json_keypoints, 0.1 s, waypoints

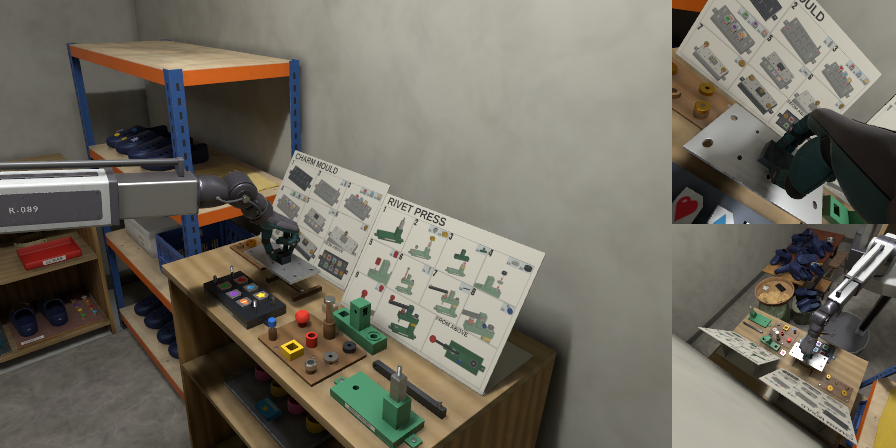R 769 -26 110, 0 0 -100, 99 11 0, 24, tips 15 29 122, 24 68 123, 7 68 123, -8 29 69, -16 30 60. Base. Camera 252 -1070 704, 50 76 -40, 84 -55 1
{"arm": {"points": [769.2, -25.5, 229.8, 747.3, -28.4, 109.8, 791.1, -23.4, 109.8], "thumb": [14.7, 28.9, 121.5], "index": [23.6, 67.8, 123.1], "middle": [6.9, 68.3, 122.8], "ring": [-7.6, 29.1, 68.6], "little": [-16.4, 30.1, 59.7]}, "base": [0.0, 0.0, 0.000]}

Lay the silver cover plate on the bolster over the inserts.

{"arm": {"points": [679.2, -26.5, 238.0, 664.4, -28.4, 118.1, 693.6, -25.1, 118.0], "thumb": [16.4, 42.5, 116.6], "index": [22.4, 58.6, 121.3], "middle": [5.8, 60.4, 120.1], "ring": [-8.6, 28.8, 63.5], "little": [-16.4, 31.5, 56.6]}, "base": [-0.4, 0.1, 0.000]}
